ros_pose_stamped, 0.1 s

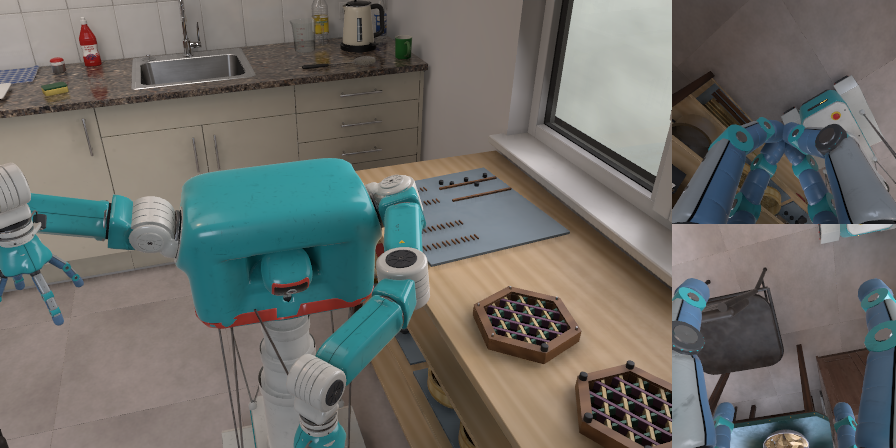R 302 -447 344, 0 0 -100, 83 56 0, 126, tips 0 -73 123, 72 0 123, 0 72 123, -72 0 123. L 566 -18 85, 1 0 -100, 19 -98 0, 0, tips 0 7 123, 8 0 124, 0 -7 123, -8 0 123. Base. Camera 1231 -123 974, -84 18 -51, 23 97 -3
right_pose: {position: {x: 0.3019, y: -0.4467, z: 0.3445}, orientation: {x: -0.467, y: -0.884, z: 0.000, w: 0.001}}
right_gripper: {position: 0.1261}
right_thumb: {thumb_x: 0.0000, thumb_y: -0.0726, thumb_z: 0.1232}
right_index: {index_x: 0.0724, index_y: 0.0000, index_z: 0.1233}
right_middle: {middle_x: 0.0000, middle_y: 0.0724, middle_z: 0.1233}
right_ring: {ring_x: -0.0724, ring_y: 0.0000, ring_z: 0.1233}
left_pose: {position: {x: 0.5658, y: -0.0183, z: 0.0853}, orientation: {x: 0.995, y: 0.098, z: 0.003, w: 0.000}}
left_gripper: {position: 0.0000}
left_thumb: {thumb_x: 0.0000, thumb_y: 0.0066, thumb_z: 0.1229}
left_index: {index_x: 0.0079, index_y: 0.0000, index_z: 0.1235}
left_middle: {middle_x: 0.0000, middle_y: -0.0067, middle_z: 0.1230}
left_ring: {ring_x: -0.0078, ring_y: 0.0000, ring_z: 0.1235}
base: {forward: 0.0000, left: 0.0000, turn_left: 0.000}

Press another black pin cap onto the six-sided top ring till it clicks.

right_pose: {position: {x: 0.3024, y: -0.4467, z: 0.3446}, orientation: {x: -0.467, y: -0.884, z: 0.001, w: 0.001}}
right_thumb: {thumb_x: 0.0000, thumb_y: -0.0725, thumb_z: 0.1232}
right_middle: {middle_x: 0.0000, middle_y: 0.0723, middle_z: 0.1233}
left_pose: {position: {x: 0.5652, y: -0.0193, z: 0.0851}, orientation: {x: 0.995, y: 0.097, z: 0.002, w: 0.001}}
left_gripper: {position: 0.0002}
left_thumb: {thumb_x: 0.0000, thumb_y: 0.0033, thumb_z: 0.1211}
left_index: {index_x: 0.0029, index_y: 0.0000, index_z: 0.1205}
left_middle: {middle_x: 0.0000, middle_y: -0.0016, middle_z: 0.1203}
left_ring: {ring_x: -0.0016, ring_y: 0.0000, ring_z: 0.1201}
base: {forward: -0.0074, left: -0.0033, turn_left: 0.069}
